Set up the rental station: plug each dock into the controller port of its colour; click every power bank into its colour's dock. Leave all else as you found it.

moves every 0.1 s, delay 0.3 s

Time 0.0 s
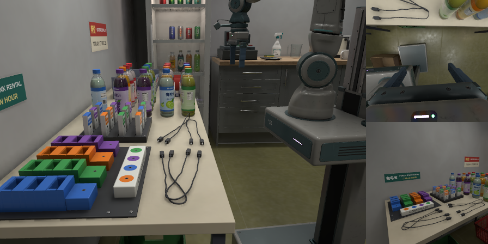C517 R559531540501600500487500599110e619433490

hold
R500498500
R500491500e500492500
R500483500e500483500
R500477500e501478500
R500475500e502478499
R500476500e501479499
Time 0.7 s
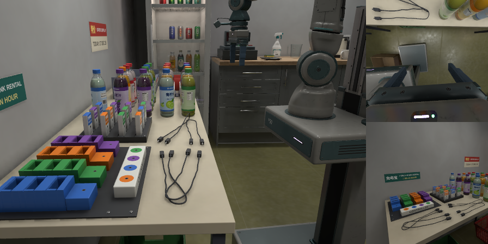C517 R559527540501600500487500599110e619430490

R500478500e500480500
R500480500e500480500
R500481500e499480501
R500481500e499480501
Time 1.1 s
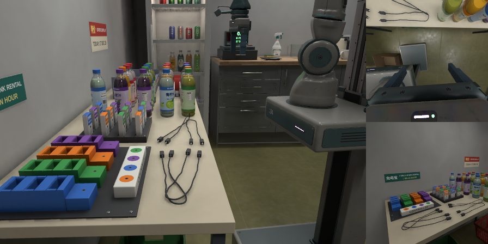C517 R559517540501600500487500599110e620420490

R500484500e498480501
R500490500e496483501
hold
hold
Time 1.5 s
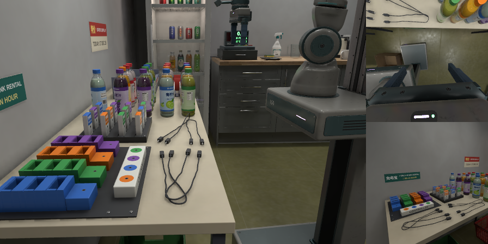C517 R559509540501600500487501599110e620412490

hold
hold
hold
B504500505
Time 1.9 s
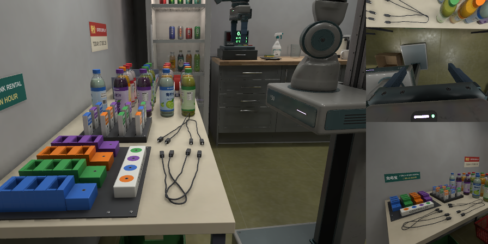C517 R559508540501600500487501599110e619409490

B515500518
B531501536
B544502552
B552503561
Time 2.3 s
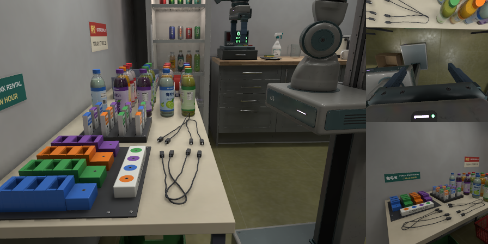C517 R556508539500600499486501599110e616409490

R499500499 B553503562
B548503556
B538502543
B524501526
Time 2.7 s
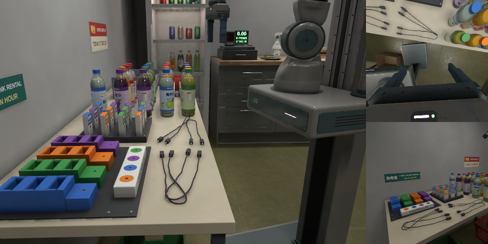C517 R528508521501600500469501595110e596409483

hold
R503499502
hold
hold
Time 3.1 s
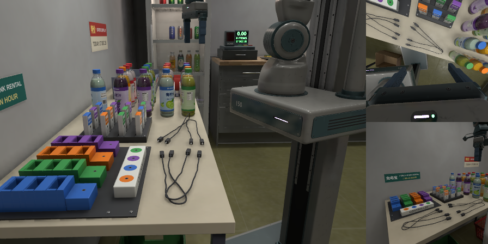C517 R513508509501600500460500592110e585409478

hold
hold
hold
hold
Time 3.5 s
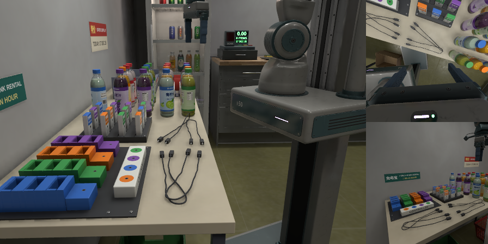C517 R515508510501600500461500592110e586409478

R494505488500503500500
R488511475500506500488
R483517464500509500500
R479520457500511500473
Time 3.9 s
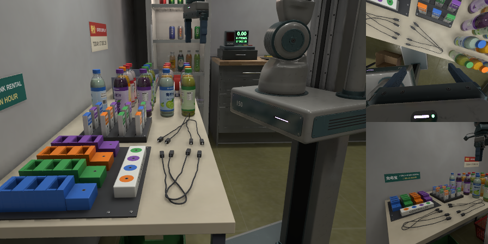C517 R514509508501600500462501593110e585409478

R478521454500512501500
R478522453499512501479
R478521454499512501500
R478520456500512500469
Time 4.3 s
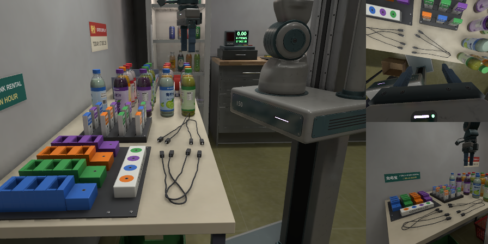C517 R505517491501600500477500597078e577409477

R482517463500510500500
R487513473499507501500
R494506486499504501500
R498501496
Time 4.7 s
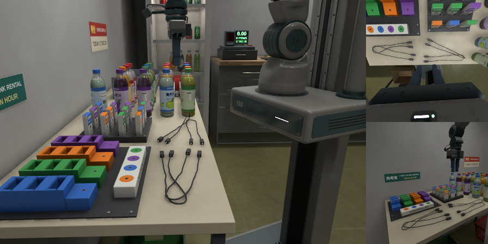C517 R496526472501600501494499600026e564411472

hold
hold
R500500500
R500501499500499499500
R503508496503494497500
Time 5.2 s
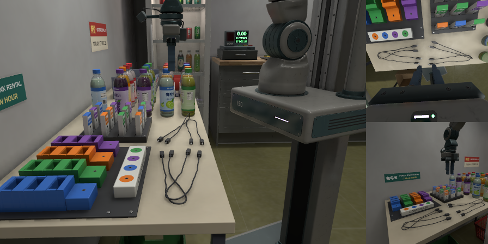C517 R494527469500600500498500600026e562412471

R507515492505489495500
R509520489507486493500
R509521489507486492500
R509522489507485492500
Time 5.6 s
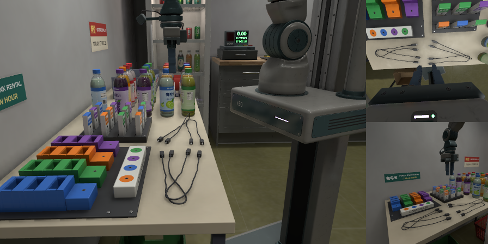C517 R496530467504600504489497599026e558412470

R509522489507485492500
R509521489508485492500
R509521489508485493500
R509521489507485493500
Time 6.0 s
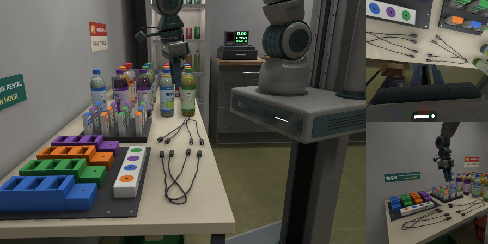C517 R500540462514598516467489594026e549416464

R509521489507485492500
R508521489507485492500
R508521489507485492500
R508521489507486492500
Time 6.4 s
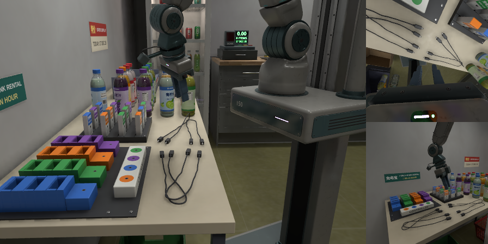C517 R503549458519593531445484582026e539422455

R508521490507486493500
R508521490507485493500
R508520489507485492500
R508520488508485492500
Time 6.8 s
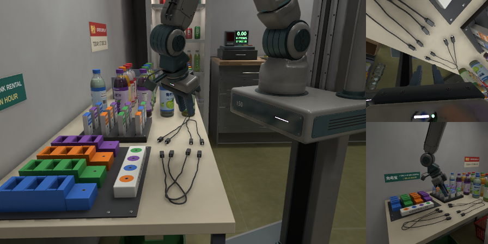C517 R507558453522586545426484566026e531430445

R507520489508485492500
R507521489507485492500
R507521489507485493500
R507520489507485493500
